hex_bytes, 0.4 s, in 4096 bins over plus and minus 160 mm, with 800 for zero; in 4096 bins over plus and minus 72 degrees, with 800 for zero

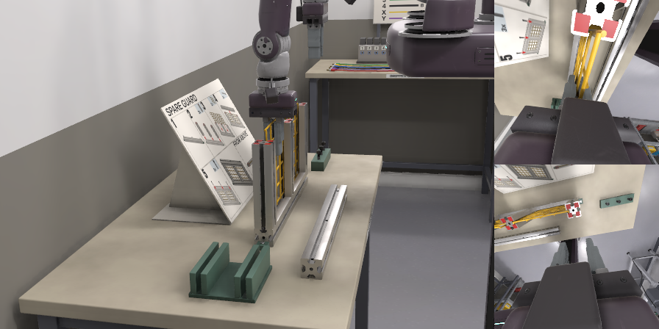R 165 190 1636, 0 100 0, 25 0 97, 36. L 47 359 1356, 0 100 0, 97 0 -25, 9. Base. Camera 537, -1 28 96, 100 3 0

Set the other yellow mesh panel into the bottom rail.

8008008008008008009D37FB7EF869800800800FFF800800800
